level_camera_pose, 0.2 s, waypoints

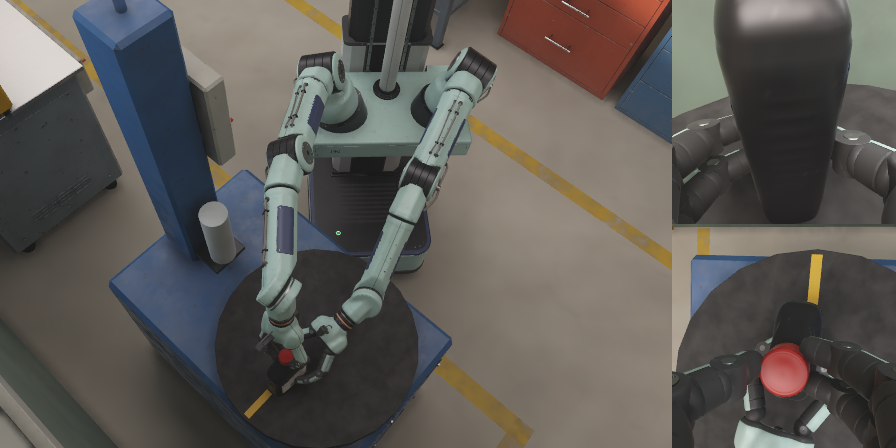R -48 1502 423, 4 97 -24, -74 19 64, 28, tips 0 -27 176, 15 21 177, -15 26 178. L -28 1664 437, -70 41 -58, -64 0 77, 48, tips 0 37 177, 15 -35 177, -15 -33 177. Camera 1726, 5 88 47, 100 -5 0
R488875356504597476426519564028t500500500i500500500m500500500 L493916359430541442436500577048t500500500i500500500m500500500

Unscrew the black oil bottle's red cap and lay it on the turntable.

R488875355505597475414516548013t500529487i500479491m500476491 L493916360429541443437500578034t500468489i500524494m500523494
